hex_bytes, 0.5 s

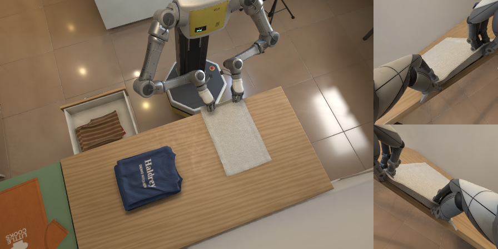R 164 1638 690, 18 96 -23, 41 -28 -87, 0, tips 18 46 132, 25 62 135, 6 60 134, -11 57 132. L 314 1638 746, 0 96 -28, -24 28 93, 0, tips 17 -41 136, 21 -56 136, 7 -57 137, -11 -52 132. Base. Camera 2459, 0 94 33, 100 0 0

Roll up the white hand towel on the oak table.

7FA8427D9BC585B852FED8008008008008008008008008008008008007F87CB7E14518607ACFFF800800800800800800800800800800800800800800800
